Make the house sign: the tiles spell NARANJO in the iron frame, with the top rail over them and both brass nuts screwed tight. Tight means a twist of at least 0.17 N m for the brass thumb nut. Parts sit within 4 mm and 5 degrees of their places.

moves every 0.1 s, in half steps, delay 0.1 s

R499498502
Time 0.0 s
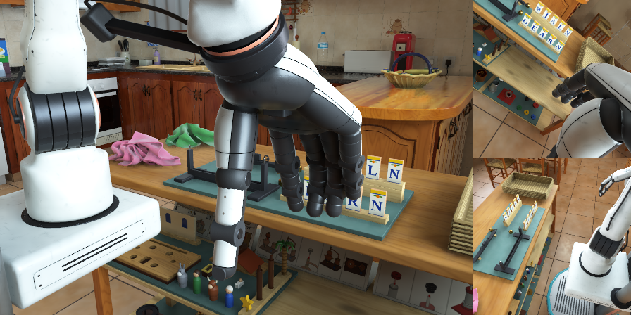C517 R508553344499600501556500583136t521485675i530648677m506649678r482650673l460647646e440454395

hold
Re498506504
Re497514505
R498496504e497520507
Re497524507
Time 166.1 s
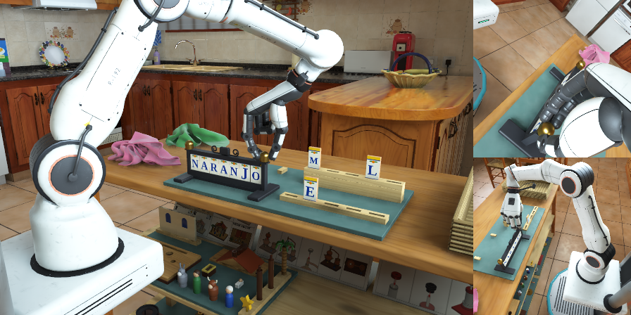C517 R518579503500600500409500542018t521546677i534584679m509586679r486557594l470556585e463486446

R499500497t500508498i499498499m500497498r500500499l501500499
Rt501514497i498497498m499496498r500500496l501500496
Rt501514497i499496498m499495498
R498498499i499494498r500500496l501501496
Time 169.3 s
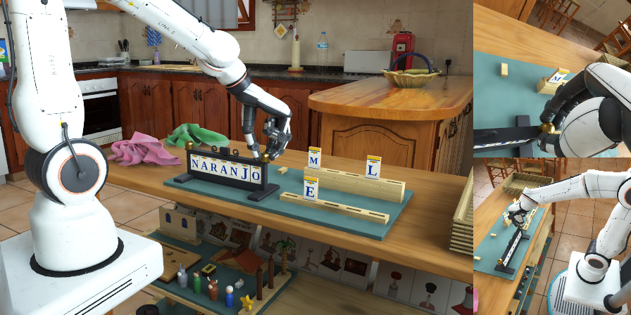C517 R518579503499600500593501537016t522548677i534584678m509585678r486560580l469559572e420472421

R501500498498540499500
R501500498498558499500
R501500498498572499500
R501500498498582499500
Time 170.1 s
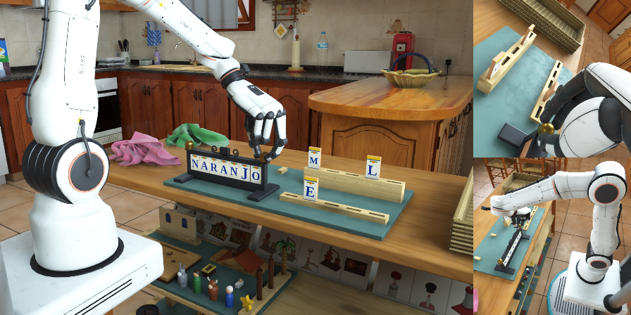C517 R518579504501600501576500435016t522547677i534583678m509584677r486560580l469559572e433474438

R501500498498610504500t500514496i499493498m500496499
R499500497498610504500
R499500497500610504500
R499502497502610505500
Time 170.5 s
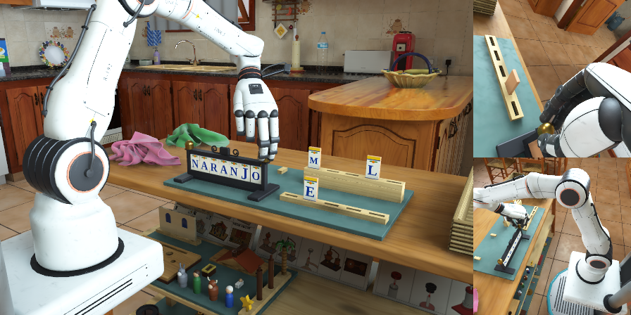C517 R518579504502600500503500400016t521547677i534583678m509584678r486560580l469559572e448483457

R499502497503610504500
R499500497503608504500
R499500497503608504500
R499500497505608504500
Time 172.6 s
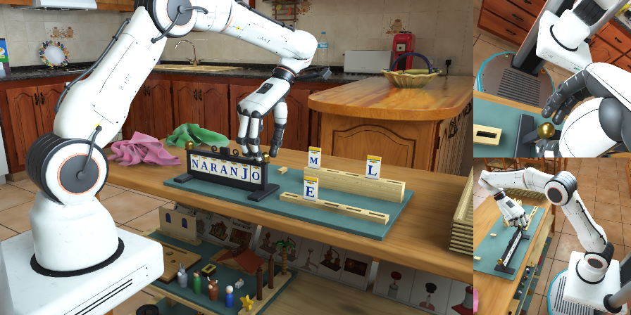C517 R518579503500600502426501433037t520537677i534594678m509596678r486557586l469557577e465492460

R498498499496390498500r500500503l501498504
R498496499496390498500
R499498497496388498500r500500503l500500502
R499498497497388496500r500500503l500500502
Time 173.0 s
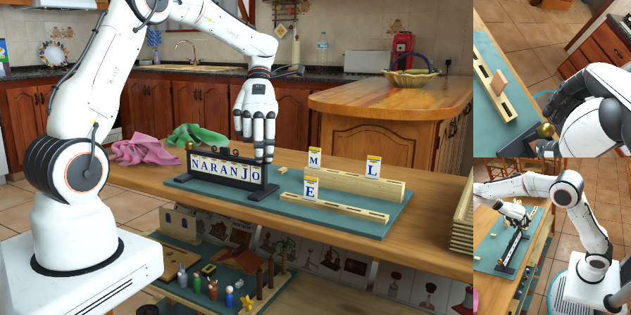C517 R518580503499600501499501400037t521537677i533596678m509596678r486557590l470554582e453486460

R498496499499388497500r500500503l500501502
R498496499501390498500
R498496499501390498500
R496496498502396496500l501500501
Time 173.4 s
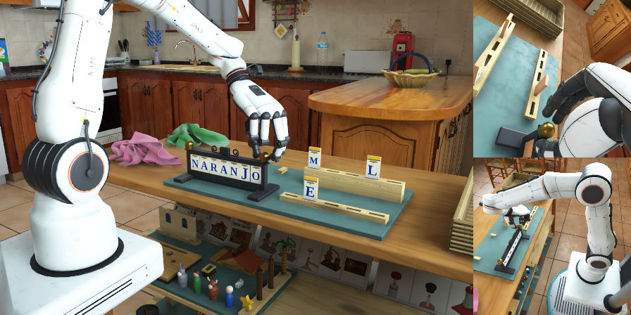C517 R518580503499600500573501432037t521537677i533596678m509596678r486557594l469555584e438476446

R496496498502400496500
R497496496502410496500
R499498497503418499500
R499498497503430499500
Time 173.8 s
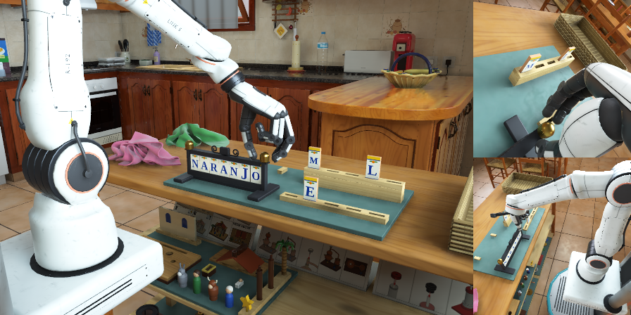C517 R518580503499600499600501498037t521537677i533596678m509596678r486557594l470555585e426472428

R499496497504448497500
R498496499504460497500
R500496500503466499500
R501498498503466499500
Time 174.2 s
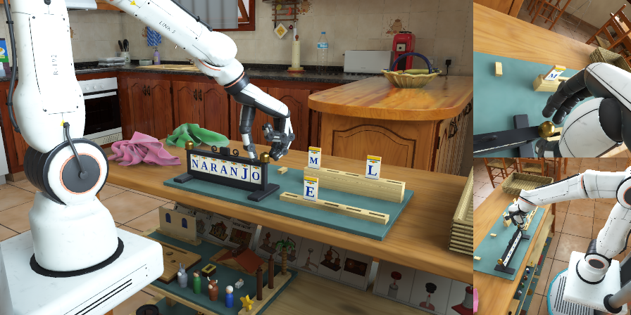C517 R518580503500600499593501536037t521537677i533596678m509596678r486557594l470555585e421472422

R501498498503466499500
R501498498502466501500
R501498498502468501500
R501498498503468499500
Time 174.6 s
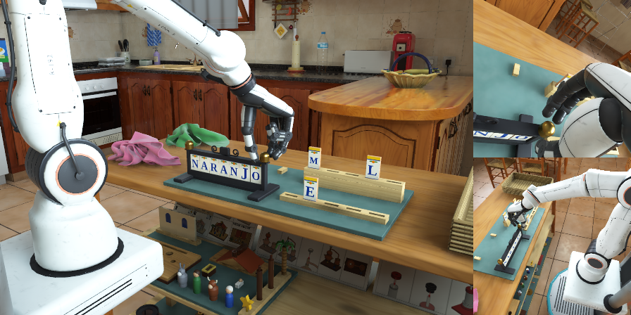C517 R518580503500600499581501558037t521537677i533596678m509596678r486557594l470555585e420472421

R501498498503468499500
R501498498502466501500
R500498500502466501500
R500498500502468501500
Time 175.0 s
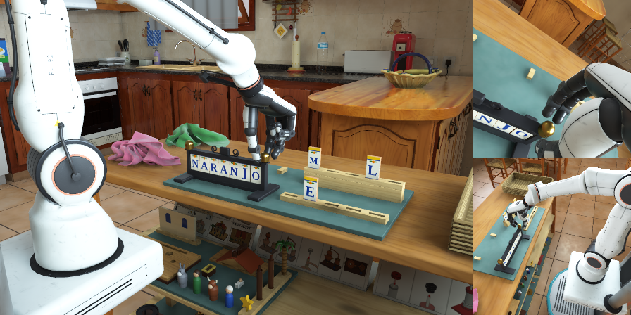C517 R518580503500600499564500577037t521537677i533596678m509596678r486557594l470555585e421472422

R500498500502466501500
R500498500500456500500
R503498499500450500500
R503500499501448503500
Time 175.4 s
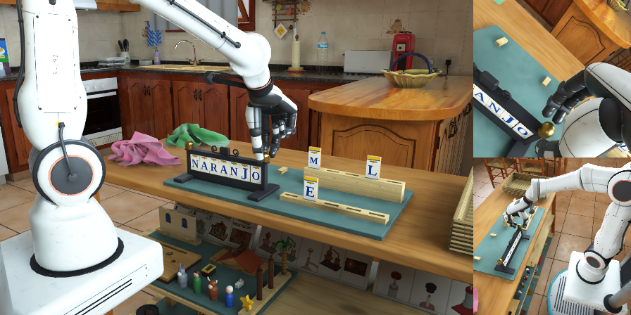C517 R518579503501600499539500592037t521537677i533596678m509596678r486557594l470555585e426472425

R501500498501442503500
R501500498501430503500
R500498500499418502500
R500500500499406502500
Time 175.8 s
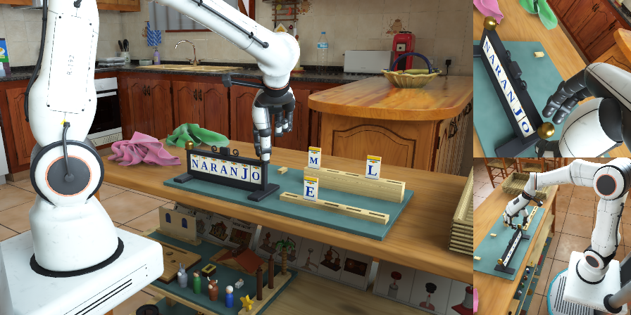C517 R518579503501600500491500600037t521537677i533596678m509596678r486557594l470555585e437473429

R501500498498398504500
R501502498498392504500
R500502500496394503500
R500502500496420505500
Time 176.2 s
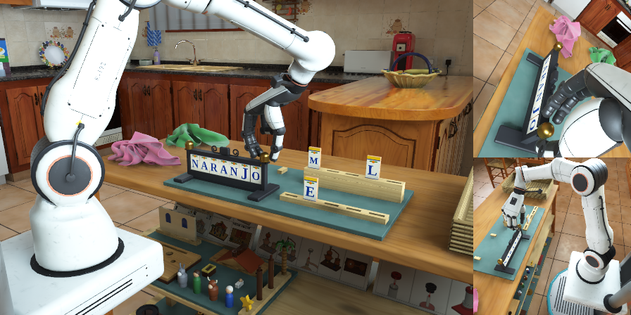C517 R518579503502600502424501565037t521537677i533596678m509596678r486557594l470555585e456480439

R500500500496460505500
hold
hold
hold
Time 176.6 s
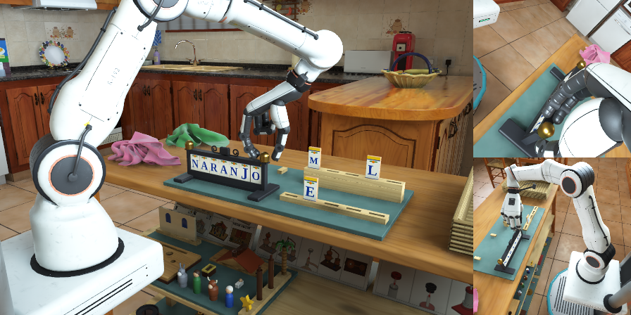C517 R518579503500600500409500542037t521537677i533596678m509596678r486557594l470555585e463485445

Rt500507500i500495500m500495500
hold
Rt500506500i500495500m500495500
Rt500505500i500495500m500495500
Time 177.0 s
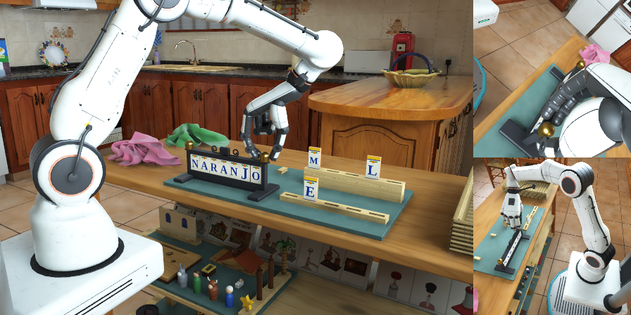C517 R518579503500600500409500542027t521544677i533591678m509591678r486557594l470555585e463486446

Rt500505500i500495500m500495500
Rt500501500i500495500m500495500
Rt500500499i500495500m500495500
Ri500497500m500499500
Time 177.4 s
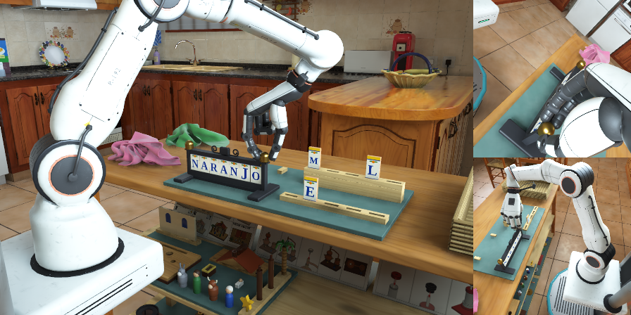C517 R518579503500600500409500542019t521545677i533585678m509585679r486557594l470555585e464486446

Rt501509498i500499499m500498499r500500499l500500499
Rt501514497i499497498m500497498r500500496l500501497
Rt501517496i499495498m500495497l501500496
Rt501515496m500494497r500500496l501501496
R496498498500524500500t501514496i499494498r500500496l501501496
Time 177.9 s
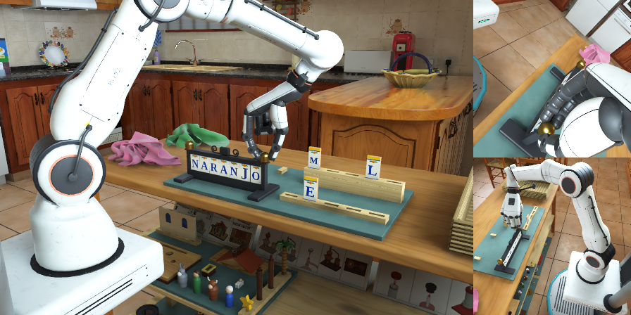C517 R518580503500600500409500542016t521548677i533585678m509585678r486557591l470556582e464486446

R496498498500566500500r500500496l501501496
R496498498503596499500r500501496l500501497
R498498499503610499500r500501496l500501497
R498498499503608499500
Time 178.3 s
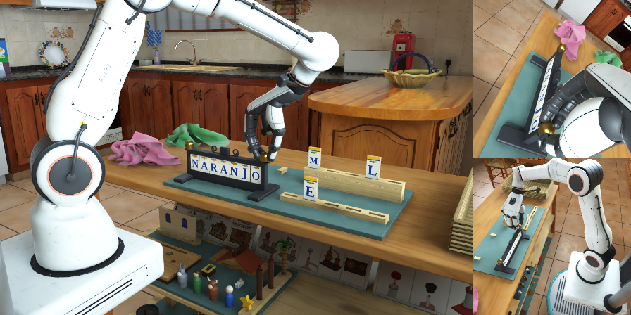C517 R518580503499600499434501575016t521548677i534585678m509585678r486557585l470557577e456481439

R498498499504600497500r499501496l500501497
R498498499503592495500
R498498499503576495500
R498498499502562496500t502514496r500502499l500501499
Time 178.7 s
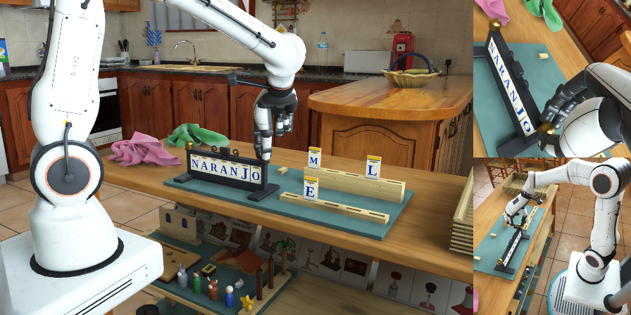C517 R518580503498600499503501600016t521548677i534585678m509585678r486558581l469558573e437474430

R498498499502556496500
R498498499502554496500
R500498500501546498500r500502499
R500498500499538497500
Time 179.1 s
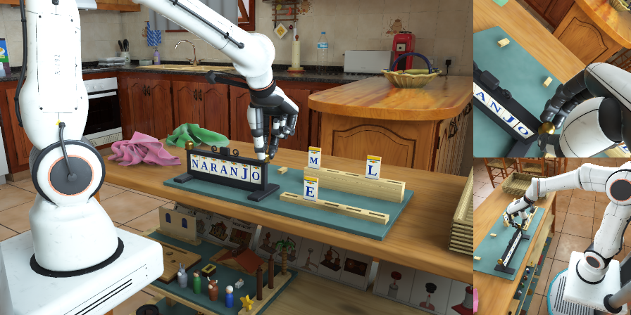C517 R518580503499600500546501589016t521548677i534585678m509585678r486560580l469559573e426472425

R500498500499534497500
R500498500499532497500
R500500500501532498500
R500500500501532498500
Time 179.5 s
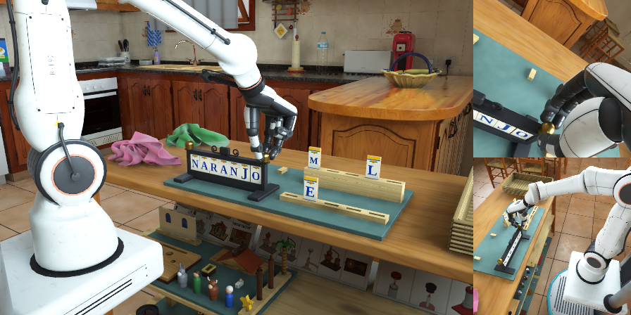C517 R518580503499600500568501573016t521548677i534585678m509585678r486561579l469559572e422472422

R500498500498532499500
R500500500498534499500
R500500500498534499500
R501498498498534499500
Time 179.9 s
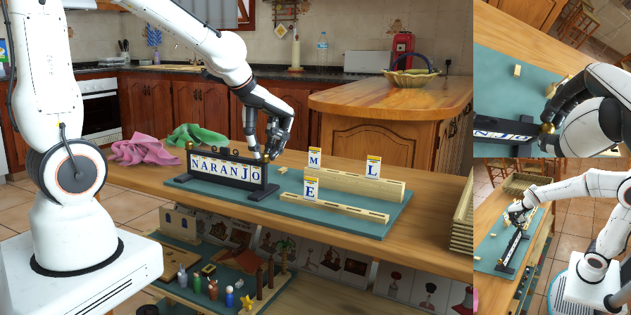C517 R518580503499600500584500554016t521548677i534585678m509585678r486561579l469559572e420472421

R501500498500534500500
R501500498500534500500
R501498498498536499500
R501500498498548499500
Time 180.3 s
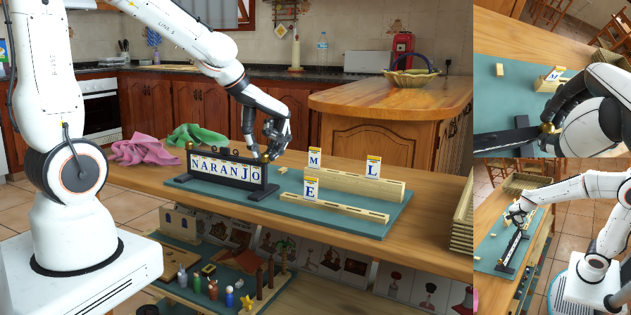C517 R518580503499600501595500531016t521548677i534585678m509585678r486561579l469559572e421472421

R503500499500566500500
R503500499499576502500
R503500499497586501500
R501500498497596501500
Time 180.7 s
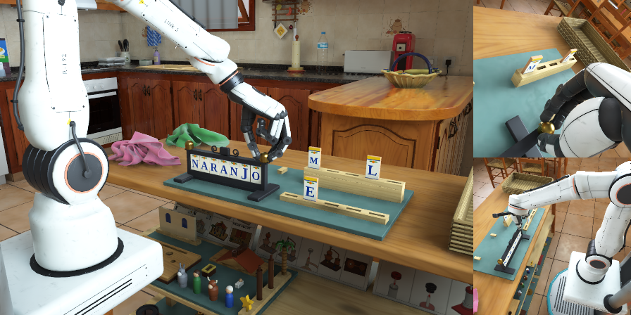C517 R518579503500600501599500485016t522547677i534585678m509584678r486561579l469559572e426472428

R501500498497602501500
R501500498498608504500
R501500498498610504500
R501500498500612504500
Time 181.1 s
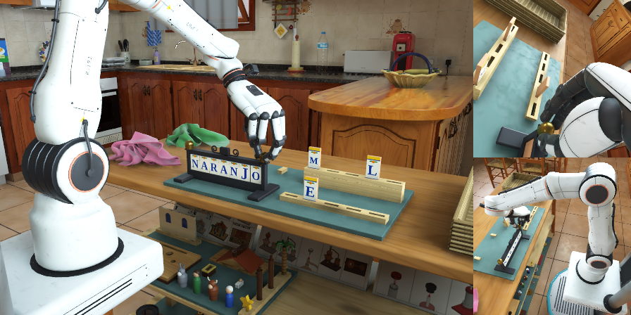C517 R518579504501600501562500421016t522547677i534584678m509584677r486561579l469559572e438477446

R502500496500612504500
R502500496500612504500
R501500498500610504500
R499500497503612504500
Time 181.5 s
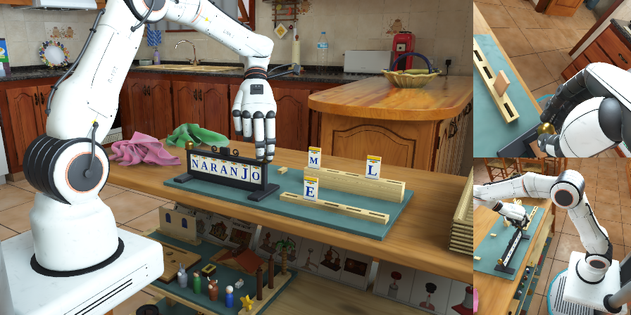C517 R518580504502600500483500402016t521547677i534584678m509584677r486561579l469559572e453487461

R499500497503610504500
R499500497505608504500
R499498497505604503500
R499498497505598503500
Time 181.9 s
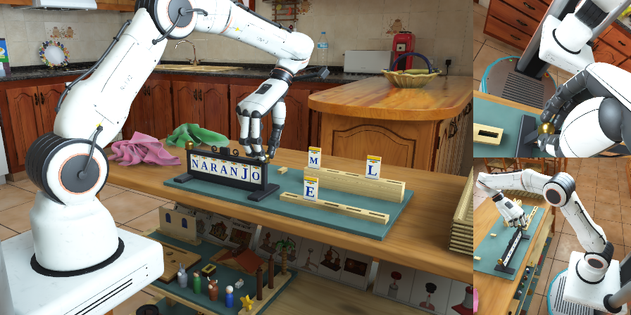C517 R518580503501600498411500455016t521547677i534584678m509584677r486561579l469559572e467493459

R499498497505580503500
R499498497505544503500
R496498498506514501500
Rt504514496
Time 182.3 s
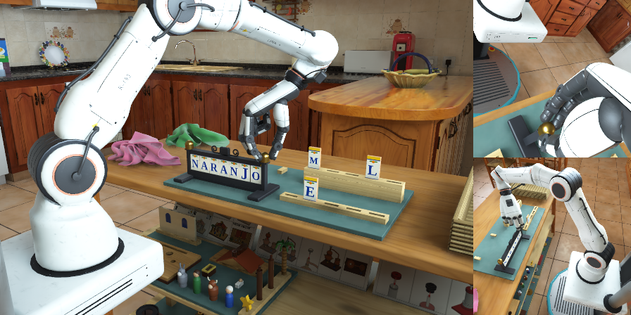C517 R518580503500600498400500500016t520547677i533584678m509584677r486561579l469559572e468491454

hold
Rt502509498i499497499m500497499
R498498499502498501500t500501500i500499500m500499500
Rt499499500i500501500m500501500
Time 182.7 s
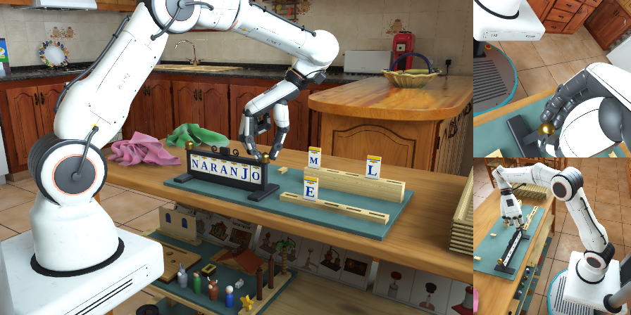C517 R518580503500600499400500501016t521547677i533584678m509584677r486561579l469559572e467491453

Rt500499500i500502500m500502500
R498498499501484498500t500499500i500502500m500503500
R498500499501448498500t500498500i500503500m500503500
R497500501500416500500t500493499i500507500m500508500r500498503l501498503
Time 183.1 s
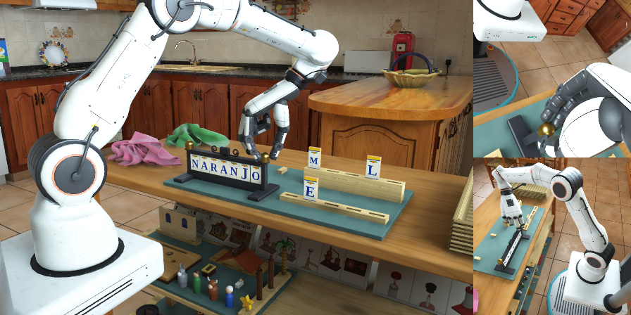C517 R518580503500600500400500496021t521545677i534586678m509587678r486561579l469559572e467491453

R497500501499402502500t500493499i500508500m500508500r500496505l501497504
R497500501498398499500t501495500r500497509l501497508
R498500499496392498500r500499507l500499505
R498498499496388498500r500500506l500500503
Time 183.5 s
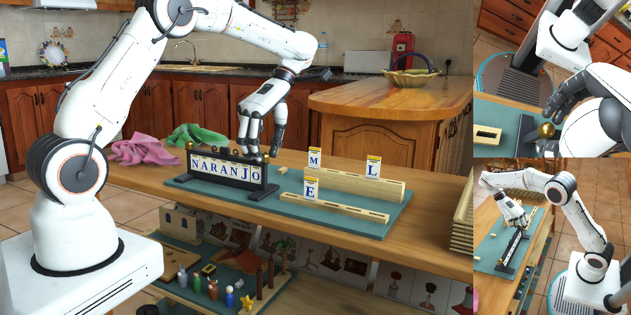C517 R518580503500600502425501433036t521538676i534595678m509595678r486558585l469556577e464492461

R498498499496388498500l501500502
R496498498496390498500r500500503l501500502
R496498500498392499500r500500503l500500502
R497496501499388497500l500500503
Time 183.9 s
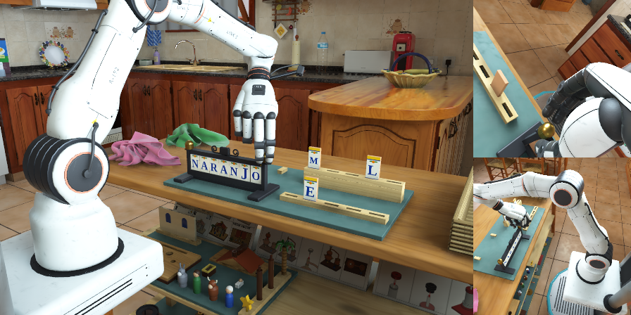C517 R518580503500600500499500400037t521537677i534595678m509596678r486558592l470556582e451485459

R498496499499388497500
R496496498499390497500
R498498499501394498500
R496498498501396498500
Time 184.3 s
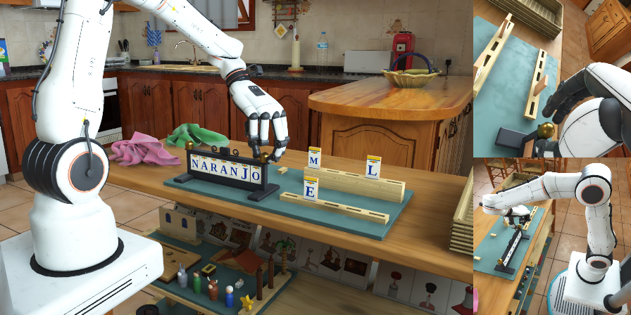C517 R518580503499600499574500432037t521537677i534595678m509596678r486558594l469556585e436476443

R497498496503408499500
R497496496504416497500
R497496496504422497500
R498496499503438499500
